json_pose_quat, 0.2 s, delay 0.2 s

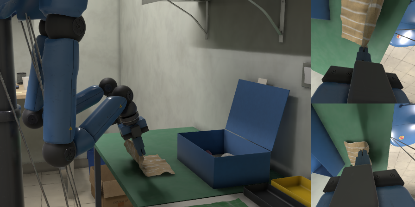R 351 -58 904, 31 4 -95, -95 1 -31, 2. L 351 160 905, 31 -7 -95, -95 -3 -31, 2. Base. Camera -41 -1387 1334, 31 93 -18, 95 -32 0
{"right": {"position": [0.351, -0.058, 0.904], "rotation": [0.125, -0.697, 0.699, -0.097], "gripper": 0.002}, "left": {"position": [0.351, 0.160, 0.905], "rotation": [0.084, -0.703, 0.693, -0.138], "gripper": 0.002}, "base": [0.000, 0.000, 0.000]}

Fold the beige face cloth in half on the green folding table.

{"right": {"position": [0.342, -0.059, 0.894], "rotation": [0.117, -0.698, 0.700, -0.093], "gripper": 0.000}, "left": {"position": [0.342, 0.160, 0.895], "rotation": [0.079, -0.704, 0.694, -0.128], "gripper": 0.000}}
